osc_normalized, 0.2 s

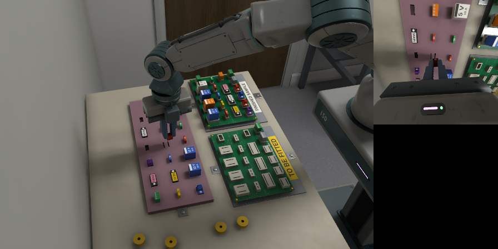R 617 -74 49, 0 0 -100, -99 -16 0, 11. Base. Camera 711 566 730, -15 -69 -71, -98 22 0

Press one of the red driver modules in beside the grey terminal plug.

[-0.178, 0.061, 0.045, 0.000, -0.004, 0.579, 1.00, 0.000, 0.000, 0.000]
